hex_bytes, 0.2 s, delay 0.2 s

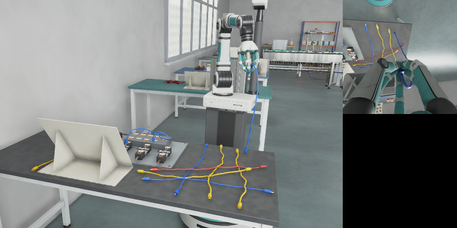R 417 208 1543, 9 96 -25, 37 -27 -89, 11, tips 0 -12 145, 11 -3 146, 9 11 145, -9 11 145, -11 -3 146. Base. Camera 1499, 0 29 96, 100 -1 0

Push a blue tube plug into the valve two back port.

800800800800800800EA9800800800800800800800800800800800800800800800800800800
